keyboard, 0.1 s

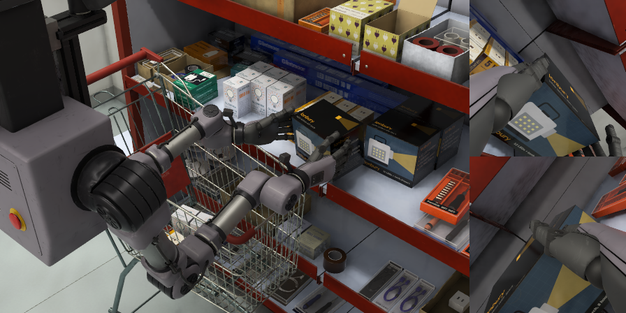R 193 910 1340, 4 -1 100, 100 0 -4, 24, tips 69 88 86, 28 122 114, 5 131 121, -18 123 115, -40 105 100. L 128 913 1388, 76 1 -65, -65 1 -76, 30, tips 55 -104 74, 30 -143 97, 5 -154 102, -20 -144 98, -44 -122 85. Base. Camera 1417, -2 57 82, 100 3 0

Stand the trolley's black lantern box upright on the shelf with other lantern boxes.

R> x15 index 0 1 0 L> x15 middle 0 0 -1 B -2 -15 0.5
